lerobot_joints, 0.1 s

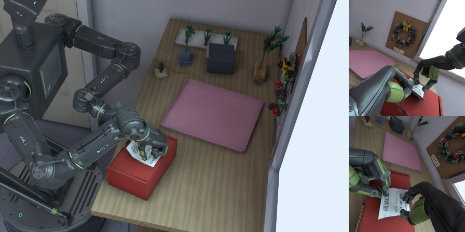R joints 76 45 -43 85 80 -96 -13, 537 -263 931, -7 -11 -99, 69 71 -13, 21, tips 15 29 124, 23 65 126, 7 64 126, -10 40 66, -22 39 60. L joints 86 -10 -90 99 12 -98 157, 473 -217 940, 59 -67 -45, -79 -59 -16, 0, tips 14 -44 123, 23 -51 125, 6 -59 124, -10 -43 56, -22 -42 51. Torso joints 257. Base. Camera 755 -1199 2051, -11 71 -70, 98 20 5
{"right_j1.pos": 76.2, "right_j2.pos": 44.8, "right_j3.pos": -42.8, "right_j4.pos": 85.2, "right_j5.pos": 80.3, "right_j6.pos": -96.5, "right_j7.pos": -13.3, "right_grip.pos": 21, "right_thumb_x.pos": 14.8, "right_thumb_y.pos": 28.8, "right_thumb_z.pos": 124.2, "right_index_x.pos": 23.4, "right_index_y.pos": 64.7, "right_index_z.pos": 125.6, "right_middle_x.pos": 6.6, "right_middle_y.pos": 64.3, "right_middle_z.pos": 125.6, "right_ring_x.pos": -10.1, "right_ring_y.pos": 40.1, "right_ring_z.pos": 65.8, "right_little_x.pos": -21.7, "right_little_y.pos": 38.8, "right_little_z.pos": 59.9, "left_j1.pos": 86.2, "left_j2.pos": -9.8, "left_j3.pos": -90.1, "left_j4.pos": 99.2, "left_j5.pos": 11.6, "left_j6.pos": -97.9, "left_j7.pos": 156.5, "left_grip.pos": 0, "left_thumb_x.pos": 14.2, "left_thumb_y.pos": -43.8, "left_thumb_z.pos": 123.4, "left_index_x.pos": 23.2, "left_index_y.pos": -50.5, "left_index_z.pos": 124.8, "left_middle_x.pos": 5.8, "left_middle_y.pos": -59.0, "left_middle_z.pos": 124.3, "left_ring_x.pos": -9.9, "left_ring_y.pos": -43.2, "left_ring_z.pos": 55.8, "left_little_x.pos": -22.1, "left_little_y.pos": -41.6, "left_little_z.pos": 50.7, "t1.pos": 257.4, "forward.pos": 0.0, "left.pos": 0.0, "turn_left.pos": 0.0}

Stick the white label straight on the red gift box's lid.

{"right_j1.pos": 75.8, "right_j2.pos": 44.8, "right_j3.pos": -42.8, "right_j4.pos": 85.5, "right_j5.pos": 80.3, "right_j6.pos": -96.2, "right_j7.pos": -13.2, "right_grip.pos": 22, "right_thumb_x.pos": 14.5, "right_thumb_y.pos": 28.5, "right_thumb_z.pos": 124.7, "right_index_x.pos": 23.4, "right_index_y.pos": 65.1, "right_index_z.pos": 125.9, "right_middle_x.pos": 6.7, "right_middle_y.pos": 64.4, "right_middle_z.pos": 125.7, "right_ring_x.pos": -9.8, "right_ring_y.pos": 39.7, "right_ring_z.pos": 66.2, "right_little_x.pos": -21.4, "right_little_y.pos": 38.8, "right_little_z.pos": 60.0, "left_j1.pos": 86.2, "left_j2.pos": -9.8, "left_j3.pos": -90.1, "left_j4.pos": 99.2, "left_j5.pos": 11.6, "left_j6.pos": -97.9, "left_j7.pos": 156.5, "left_grip.pos": 0, "left_thumb_x.pos": 18.6, "left_thumb_y.pos": -49.9, "left_thumb_z.pos": 121.4, "left_index_x.pos": 21.5, "left_index_y.pos": -43.5, "left_index_z.pos": 122.2, "left_middle_x.pos": 5.8, "left_middle_y.pos": -57.0, "left_middle_z.pos": 122.3, "left_ring_x.pos": -10.0, "left_ring_y.pos": -43.3, "left_ring_z.pos": 55.6, "left_little_x.pos": -21.8, "left_little_y.pos": -41.6, "left_little_z.pos": 50.6, "t1.pos": 257.4, "forward.pos": -0.1, "left.pos": -0.1, "turn_left.pos": 0.0}
